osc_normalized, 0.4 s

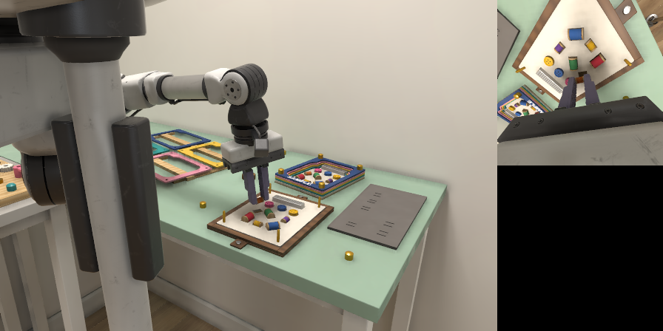R 484 -226 47, 9 -11 -99, -63 76 -14, 16. Base. Camera -205 -377 371, 91 23 -35, 25 -97 1

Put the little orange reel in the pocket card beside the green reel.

[0.003, 0.009, -0.027, 0.000, 0.000, 0.000, 0.84, 0.000, 0.000, 0.000]
